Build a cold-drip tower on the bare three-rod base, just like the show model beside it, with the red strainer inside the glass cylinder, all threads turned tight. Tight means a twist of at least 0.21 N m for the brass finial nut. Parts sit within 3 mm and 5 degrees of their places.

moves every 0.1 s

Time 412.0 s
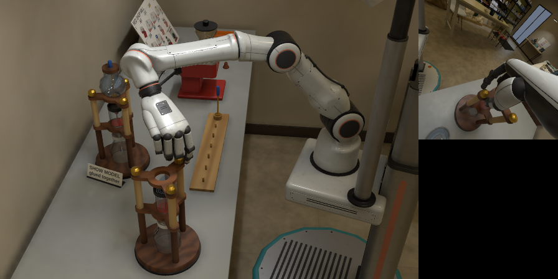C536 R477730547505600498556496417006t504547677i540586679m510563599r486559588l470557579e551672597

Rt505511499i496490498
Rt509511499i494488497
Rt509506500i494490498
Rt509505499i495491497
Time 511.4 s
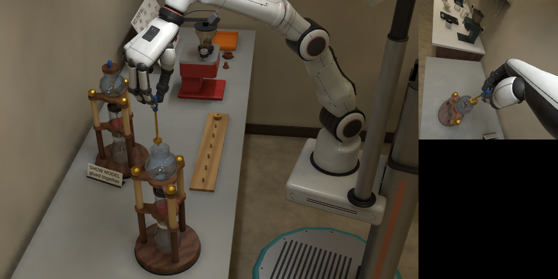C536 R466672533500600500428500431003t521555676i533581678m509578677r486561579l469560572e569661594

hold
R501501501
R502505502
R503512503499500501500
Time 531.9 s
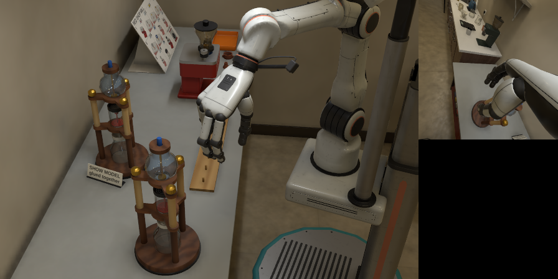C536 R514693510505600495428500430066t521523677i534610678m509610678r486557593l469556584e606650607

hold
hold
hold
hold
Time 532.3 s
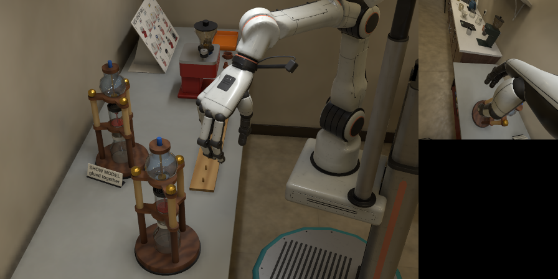C536 R514693510505600495428500430066t521523677i534610678m509610678r486557593l469556584e606650607

hold
hold
hold
hold
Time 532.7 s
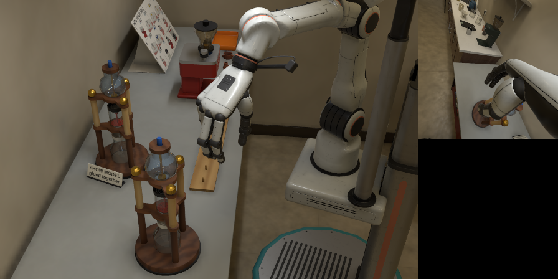C536 R514693510505600495428500430066t521523677i534610678m509610678r486557593l469556584e606650607

hold
hold
hold
hold
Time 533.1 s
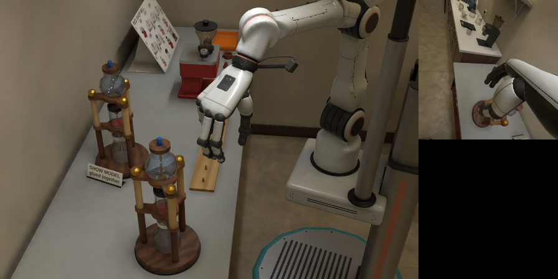C536 R514693510505600495428500430066t521523677i534610678m509610678r486557593l469556584e606650607

done
